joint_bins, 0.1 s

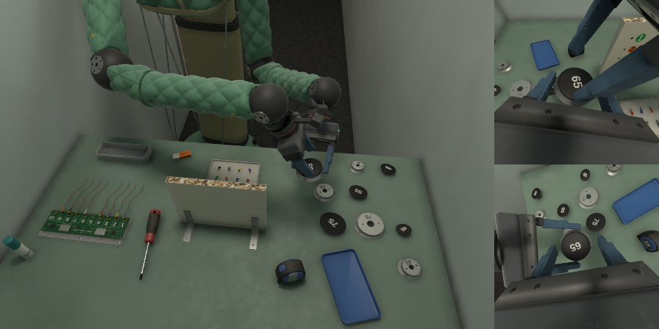R joints 53 -18 -75 71 57 -71 161, 583 557 194, -7 51 -86, 99 14 0, 76. L joints -8 1 41 124 40 -68 134, 573 561 155, 86 1 -51, -9 -98 -16, 76. Torso joints 856. Camera 1135 583 843, -59 -21 -78, -28 96 -5

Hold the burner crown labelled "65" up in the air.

130 128 126 128 130 130 129 176 128 128 128 128 128 128 128 152 127
